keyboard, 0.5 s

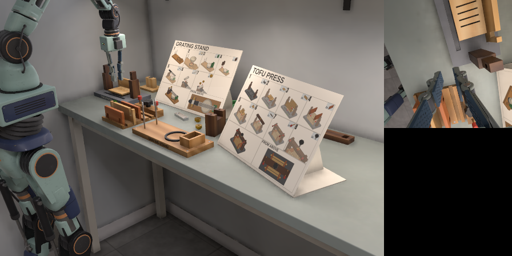R -358 467 1836, 0 100 1, 73 -1 68, 24. Base. Camera 612, -2 37 93, 100 5 0

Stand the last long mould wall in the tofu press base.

> d22 f7 s112 e1
